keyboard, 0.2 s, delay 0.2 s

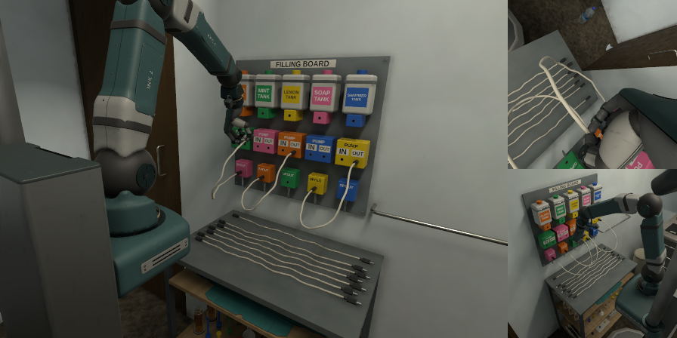R -18 188 965, 67 74 3, -64 55 53, 0, tips 18 35 107, 20 51 109, 6 43 69. Base. Camera 591, 1 28 96, 100 -3 0

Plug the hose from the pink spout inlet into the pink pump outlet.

> d20 f21 w28 k5 e1 j2 thumb 0 1 -1 index 0 -1 -1 middle 0 0 -1
